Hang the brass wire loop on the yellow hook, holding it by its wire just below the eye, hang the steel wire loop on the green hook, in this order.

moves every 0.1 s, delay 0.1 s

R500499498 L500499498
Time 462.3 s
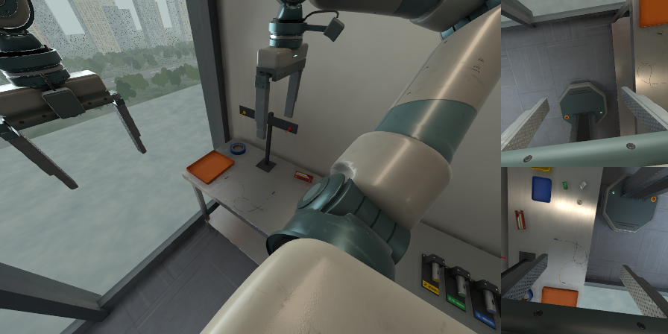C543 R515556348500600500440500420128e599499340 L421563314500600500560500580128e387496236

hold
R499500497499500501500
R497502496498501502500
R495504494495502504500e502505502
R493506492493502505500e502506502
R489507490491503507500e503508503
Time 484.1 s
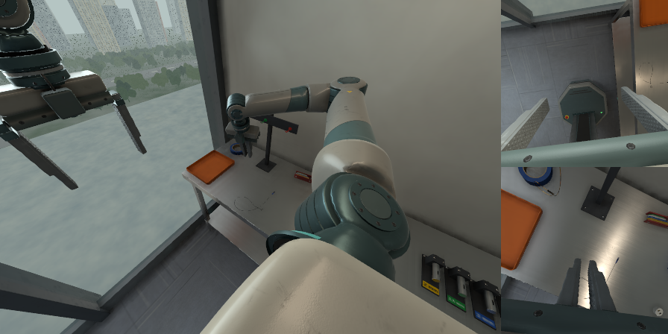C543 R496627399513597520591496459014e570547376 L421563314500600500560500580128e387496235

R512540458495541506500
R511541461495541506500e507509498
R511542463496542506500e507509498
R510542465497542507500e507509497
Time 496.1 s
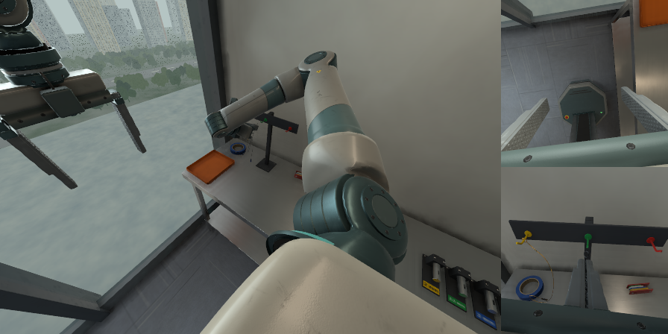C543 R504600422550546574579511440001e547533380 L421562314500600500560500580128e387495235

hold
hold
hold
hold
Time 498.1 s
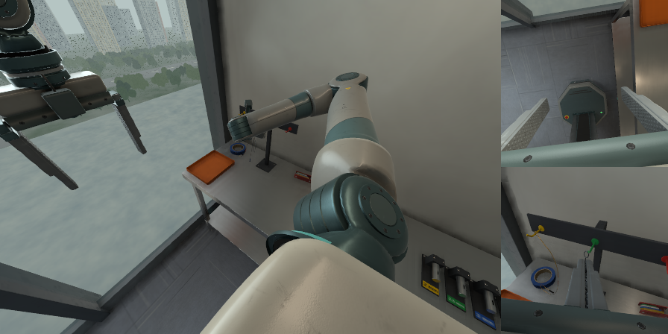C543 R507601425524546586594511468001e570544376 L421563314500600500560500580128e387495235

R503497500501491500500
R502498499501493500500
R502498500500494500500
R502500501500496500500
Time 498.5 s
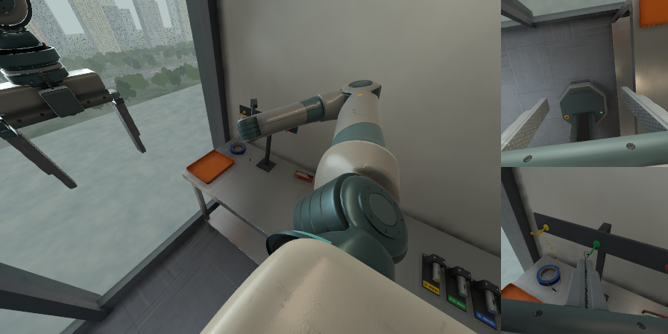C543 R508600425515546588597511478001e579549372 L421562314500600500560500580128e387495235

R503502502500497500500
R505504503
R505505505
R506506505
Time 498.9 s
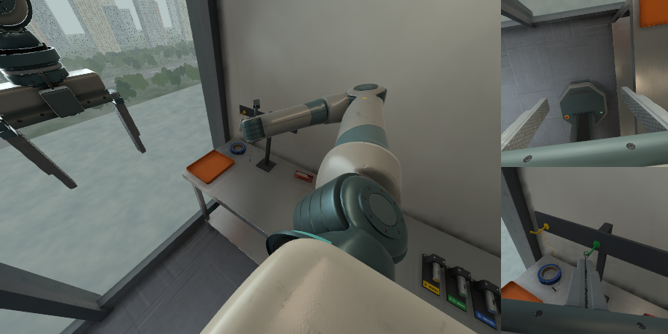C543 R509601426512546588598511481001e583550370 L421562314500600500560500580128e387495235

R506506505
R506504506
R506502506
R507500506
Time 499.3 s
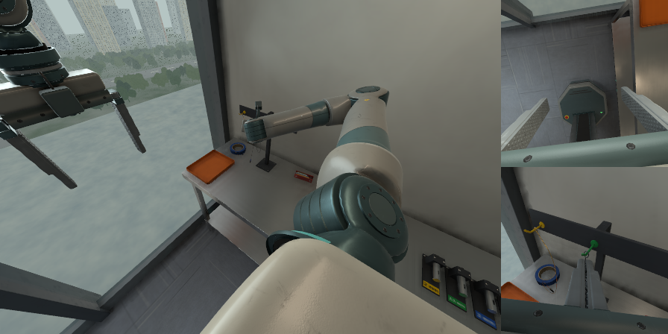C543 R511603429512546588598511481001e585552369 L421562314500600500560500580128e387495235

R506499506
hold
hold
hold
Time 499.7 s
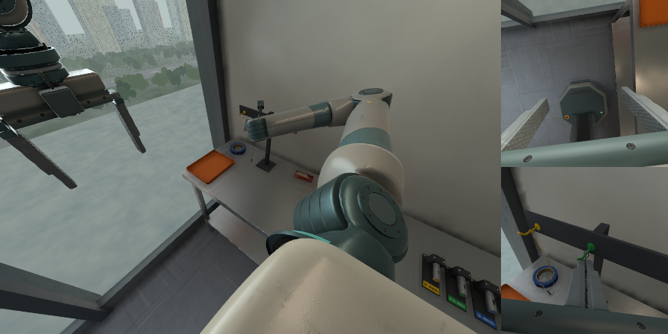C543 R512604431512546588598511481001e587553368 L421562314500600500560500580128e387495235

hold
hold
hold
hold
